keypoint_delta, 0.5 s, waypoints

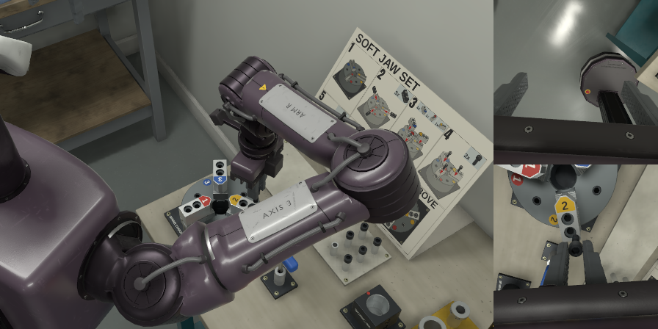R 28 933 699, 0 100 0, 53 0 85, 16. L -379 759 1022, 0 100 0, 86 0 -51, 110. Base. Camera 1973, 1 78 63, 100 -1 0

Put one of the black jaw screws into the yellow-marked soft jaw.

R475501505509499513490499488 L500500500 B500500500
